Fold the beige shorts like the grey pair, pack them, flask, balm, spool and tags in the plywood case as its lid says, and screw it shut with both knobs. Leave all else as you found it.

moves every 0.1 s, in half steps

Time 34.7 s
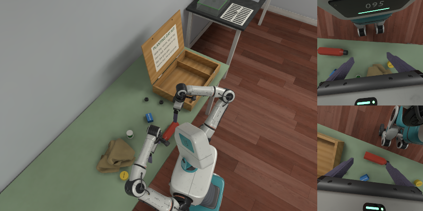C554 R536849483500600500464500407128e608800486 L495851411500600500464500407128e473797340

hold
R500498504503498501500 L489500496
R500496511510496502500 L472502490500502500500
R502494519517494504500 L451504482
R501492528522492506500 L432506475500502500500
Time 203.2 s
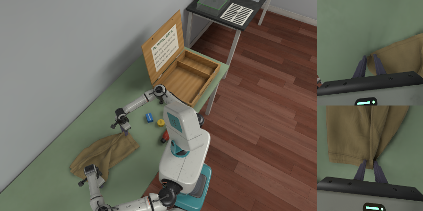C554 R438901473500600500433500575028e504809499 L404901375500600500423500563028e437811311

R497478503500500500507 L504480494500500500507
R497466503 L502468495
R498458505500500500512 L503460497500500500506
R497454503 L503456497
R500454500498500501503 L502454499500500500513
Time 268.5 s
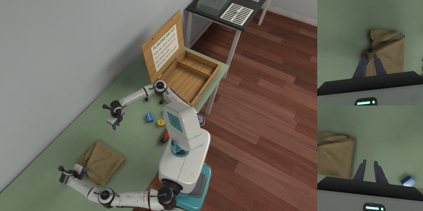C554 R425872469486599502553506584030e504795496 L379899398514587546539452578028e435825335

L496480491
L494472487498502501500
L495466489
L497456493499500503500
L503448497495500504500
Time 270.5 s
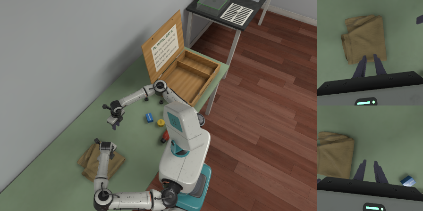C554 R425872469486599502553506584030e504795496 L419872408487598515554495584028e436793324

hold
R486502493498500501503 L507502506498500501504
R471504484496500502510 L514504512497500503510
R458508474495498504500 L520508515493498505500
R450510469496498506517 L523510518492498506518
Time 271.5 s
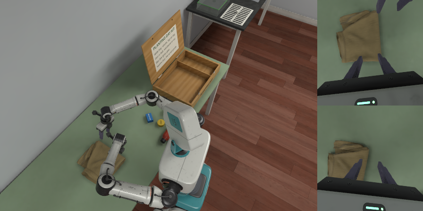C554 R406878456480598493551517584061e491804482 L429878416477597503552509585060e437792342

R461528475496498506500 L517528519492498506500
R466530476495500504500 L515532520493498505500
R470534480497500503500 L513536520495498504500
R475538482499500503500 L512538517497498503500
R480538485499500503500 L508536514497500503500
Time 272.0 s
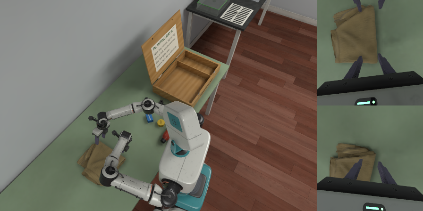C554 R396888450477597490550521584061e485812472 L433888422473596496549517585060e439796354

R485532489 L507532510496500502500
R491524495 L504524509
R497514497 L502512504
L500502500501500502500
L500500500
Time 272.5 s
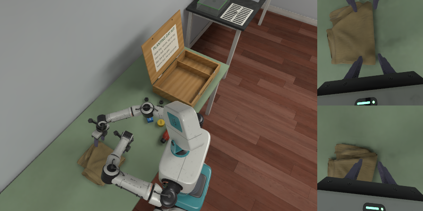C554 R395893449476597489550522584061e484816468 L434893423472596495549519585060e440799358

hold
hold
R499502498 L500504500
R499508498 L500508500
R500514500 L500512500
R498516501 L499516498
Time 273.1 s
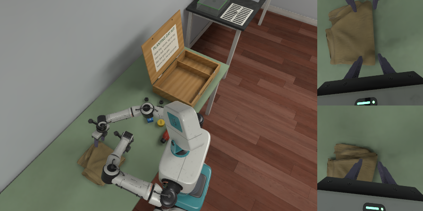C554 R394894448476596490550522584061e484817467 L434894423472596495549519585060e440800359

R500518500 L499520498
R499520498 L500522500e502508510
R500520500 L500520500
R500518500 L500516500500500500500
R500514500 L500514500
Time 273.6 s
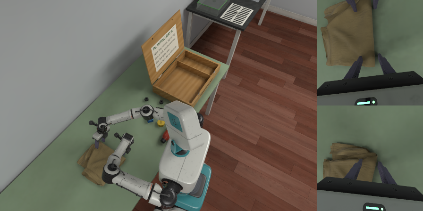C554 R394900448476596490550522584061e484820465 L434900423471596495549519585060e440802360

R497510499 L500510500
L500506500
hold
L500500500
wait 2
R500502500
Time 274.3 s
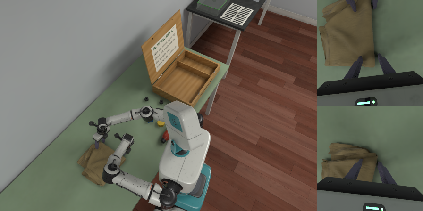C554 R394901448476596490550522584061e483821464 L434901423471596495549519585060e440803360

R500504500 L500502500
R500506500
hold
R499504498
R499504498500500500492 L500502500500500500493
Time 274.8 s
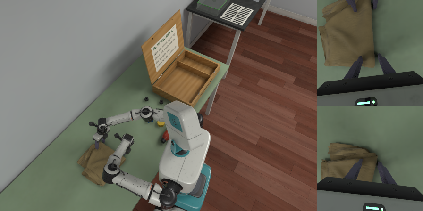C554 R394902448476596490550522584061e483821463 L434901423471596495549519585060e440803360

R497504497 L497502497
R496504495500500500485 L496502495500500500485
R495504493 L496502495
R495504493500500500490 L496502495500500500490
R495504493 L498502494500500500490
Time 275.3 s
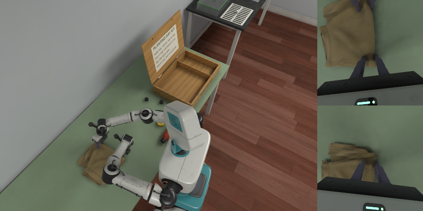C554 R393902447476597490550521584038e482822460 L433902422471596495549519585037e440804360

R497504493498500501490 L498502494500500500493
R495504493498498501490 L496502495
R496506495500498500492 L496504495500500500490
R497504493 L497504493499500498490
R497502493500500500490 L497502493499500498490
